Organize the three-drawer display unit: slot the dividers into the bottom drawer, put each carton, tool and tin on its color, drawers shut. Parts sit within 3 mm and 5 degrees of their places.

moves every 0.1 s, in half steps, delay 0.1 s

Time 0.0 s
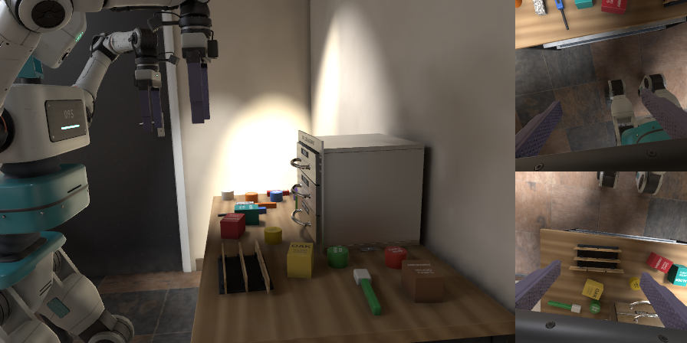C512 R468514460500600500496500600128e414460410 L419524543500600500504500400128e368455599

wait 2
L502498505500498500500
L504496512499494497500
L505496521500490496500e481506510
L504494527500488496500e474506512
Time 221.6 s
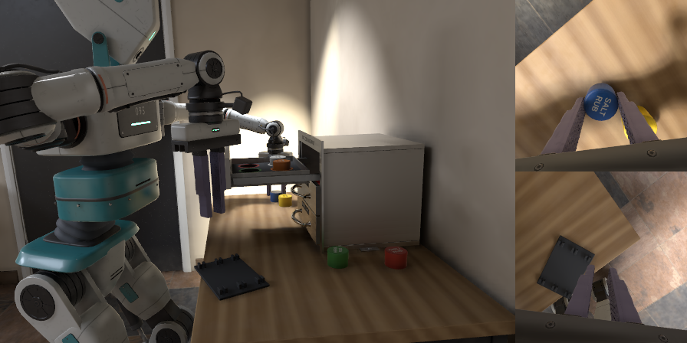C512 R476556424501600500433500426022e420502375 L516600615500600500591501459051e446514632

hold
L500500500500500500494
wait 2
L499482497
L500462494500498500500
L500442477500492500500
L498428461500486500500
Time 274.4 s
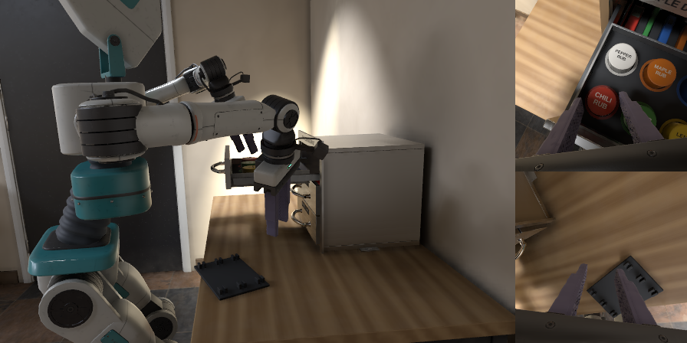C512 R508573450499594534453529417045e449511382 L491542539532592522561498421059e447485596

L437450459474450505500e476442484
L421470450469438507500e479454488
L412492445467430509500e488476493
L422516447469432509500
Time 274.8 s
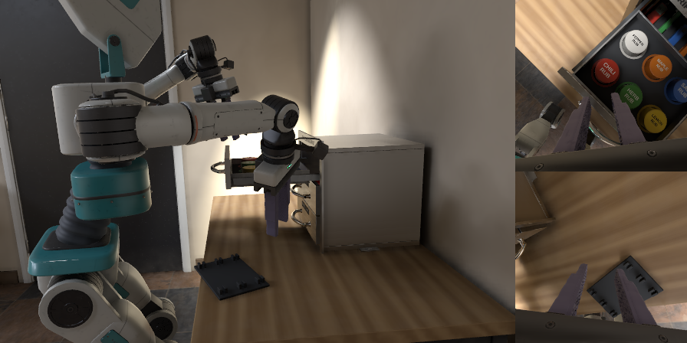C512 R508573450499594534453529417045e449511382 L476532530521597514587488453034e442473593

L439532453473438509500
L463552462479446509500
L484566470484456509500
L499570480489472506500
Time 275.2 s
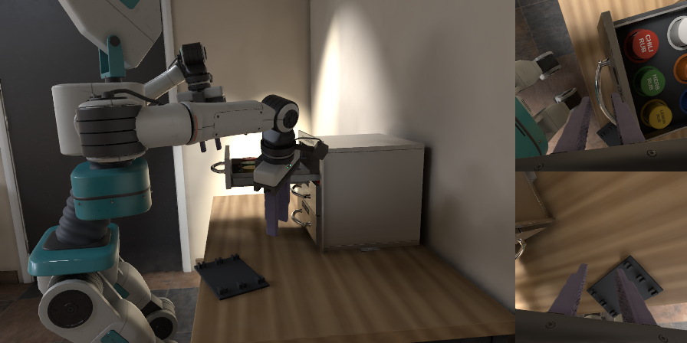C512 R508573450499594534453529417045e449511382 L465541521511599504599489497034e443473592

L505566491493486502500
L503550497
L503530499498500499466
L502514501
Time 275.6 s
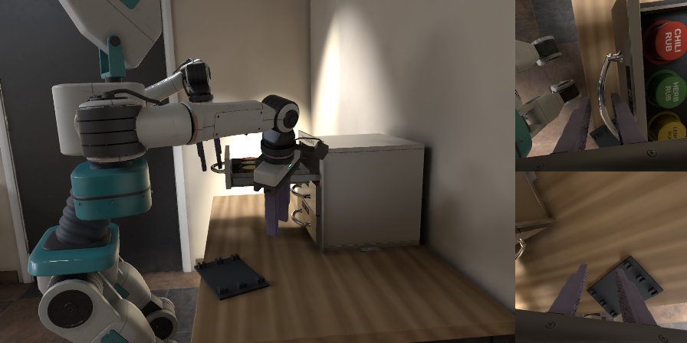C512 R508573450499594534453529417045e449511382 L466553519509600500599491507034e446480592

L500506500
hold
hold
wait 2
L521502502501500498500
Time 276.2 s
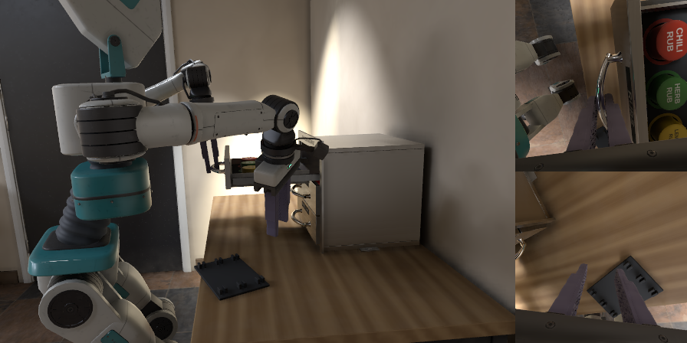C512 R508573450499594534453529417045e449511382 L466554519510600500599490507014e446481593

L545502505501500496500
L579502507502500490500
L600502508501500485500e507504488
L612500509502500484500e508504484
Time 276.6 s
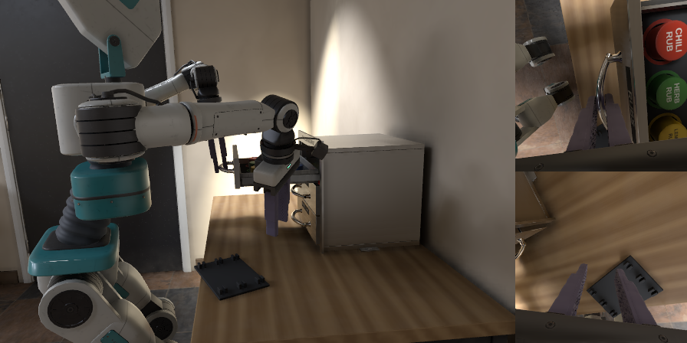C512 R508573450499594534453529417045e449511382 L475554519512599501599488507014e447482592

L617500508502500484500e510510480
L617500508500500483500e513514477
L612500509500500483500
L596500507501500485500
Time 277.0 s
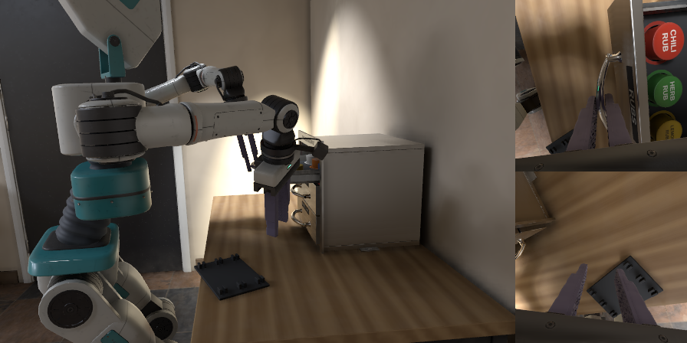C512 R508573450499594534453529417045e449511382 L499555521522598501597478507014e450484587

L579500507501500487500
L556500504501500492500
L540500502500500494500
L527498502500500494500
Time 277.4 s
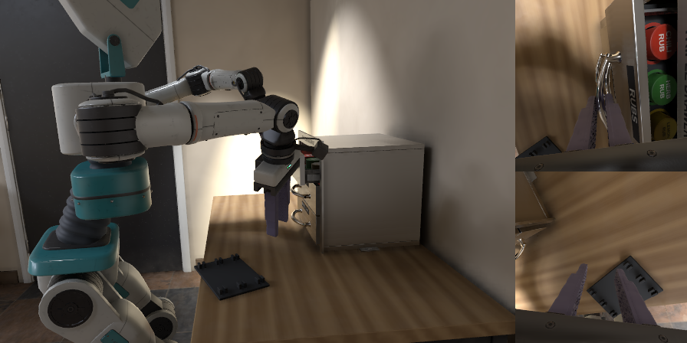C512 R508573450499594534453529417045e449511382 L516555522529596502595470507014e452487582

L521498502
L519498501
L517498500500500496500
L516498502
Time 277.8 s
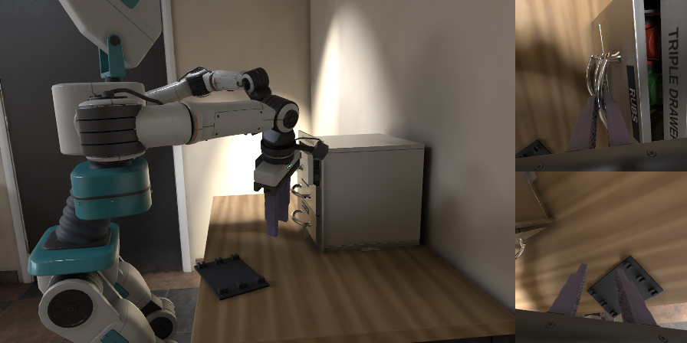C512 R508573450499594534453529417045e449511382 L521555523532595502595468507014e453488580

L511500500501500498500
L504500500
L502500501500500500520
L502500501
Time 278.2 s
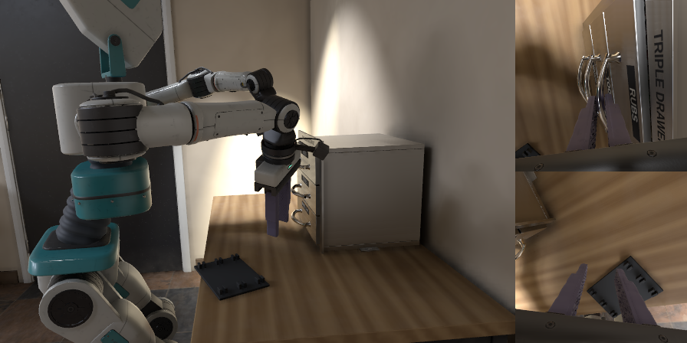C512 R508573450499594534453529417045e449511382 L525554523534594502594466507014e453489579

hold
hold
hold
hold
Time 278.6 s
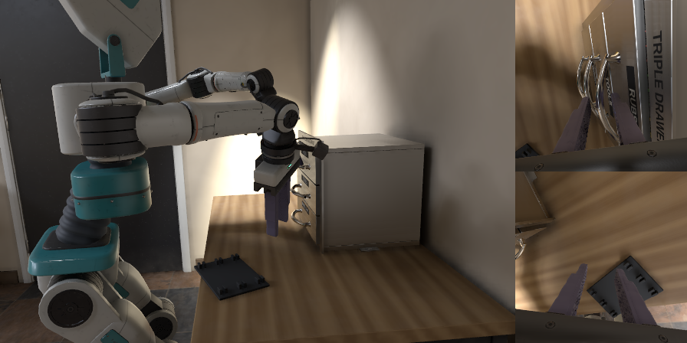C512 R508573450499594534453529417045e449511382 L526554523534594502594466507034e453489579

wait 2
L492476499
L484450498
L475434497
L473432498500500500540
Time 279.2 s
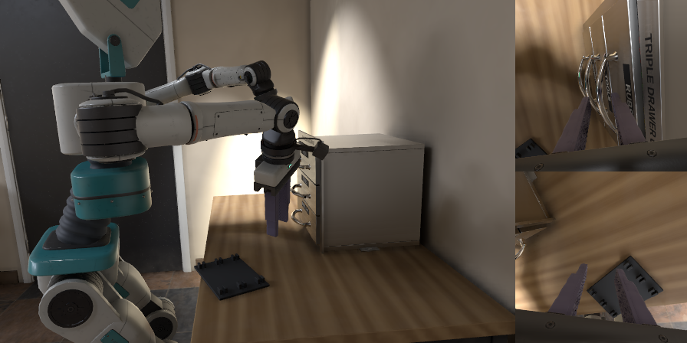C512 R508573450499594534453529417045e449511382 L523547523534594502594466507034e452486580

L469438503502500501540
L463452507502500501540
L446478513500500500539
L428504526
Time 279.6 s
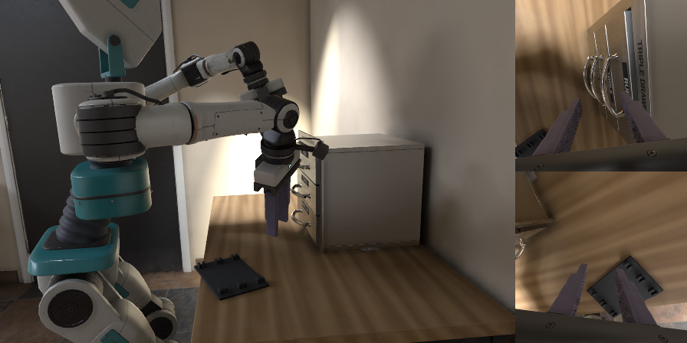C512 R508573450499594534453529417045e449511382 L516535524535594502593465507074e449479582

L414528535
L408542540
L415544536e470498561
L431538529
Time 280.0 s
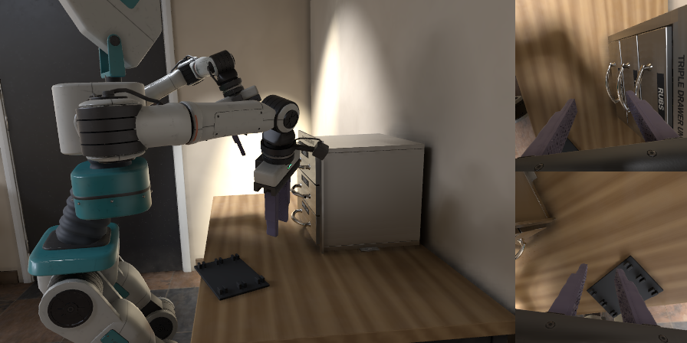C512 R508573450499594534453529417045e449511382 L497542531535593502593465507080e443477597

L452528520
L470518512
L484510507
hold
